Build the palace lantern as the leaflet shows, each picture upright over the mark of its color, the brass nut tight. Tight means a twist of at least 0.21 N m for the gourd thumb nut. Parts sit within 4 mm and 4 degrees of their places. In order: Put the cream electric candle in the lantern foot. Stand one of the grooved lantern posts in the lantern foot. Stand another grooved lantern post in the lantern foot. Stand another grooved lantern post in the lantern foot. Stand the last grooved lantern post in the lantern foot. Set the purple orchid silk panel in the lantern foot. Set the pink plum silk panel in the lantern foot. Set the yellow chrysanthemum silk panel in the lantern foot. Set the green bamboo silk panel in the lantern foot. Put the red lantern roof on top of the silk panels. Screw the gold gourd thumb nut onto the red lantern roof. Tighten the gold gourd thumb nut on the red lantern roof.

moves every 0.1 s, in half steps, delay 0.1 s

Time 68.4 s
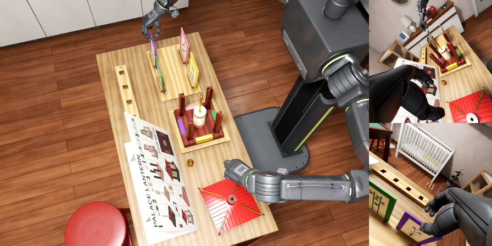C564 R470776490505598483404500471020t512523605i520556605m505555605r492534556l482533550e549713548 L544752329500600500561500421049t513492604i520429606m505430605r492466556l482467550e630704312

hold
hold
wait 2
R502498499
hold
hold
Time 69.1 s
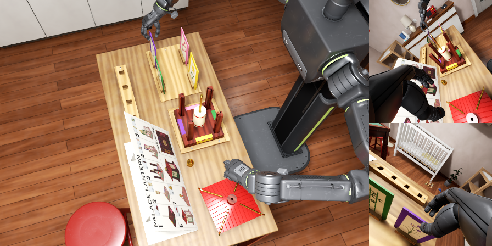C564 R470778491505599484404500472020t512523605i520556605m505555605r492534556l482533550e549713548 L544752329500600500561500421049t513492604i520429606m505430605r492466556l482467550e630704312

hold
R502514501
R502528501
R502536501e490502491
R502532501e492502492
R502520501
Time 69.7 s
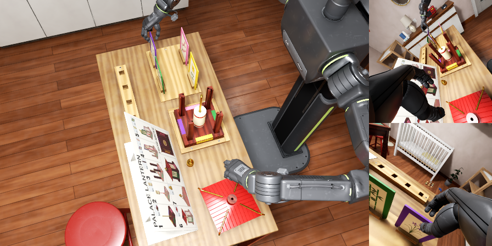C564 R470782491505599484404500472020t512523605i520556605m505555605r492534556l482533550e548714547 L544752329500600500561500421049t513492604i520429606m505430605r492466556l482467550e630704312

hold
hold
Rt500504500i500497500m500498500
Rt500506500i500495500m500495500
Ri500494500
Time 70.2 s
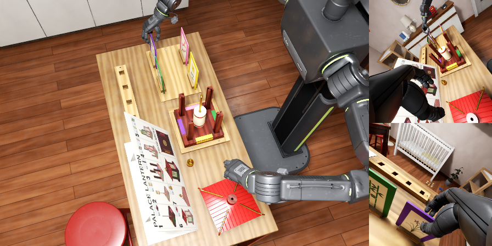C564 R470785491505599484404500472019t512524605i520555605m505555605r492534556l482533550e547715546 L544752329500600500561500421049t513492604i520429606m505430605r492466556l482467550e630704312

Rt500505500i500494500m500495500
Rt500505500i500494500m500495500
Rt500505500i500494500m500495500
Rt500505500i500494500m500495500
Rt500502500i500498500m500495500
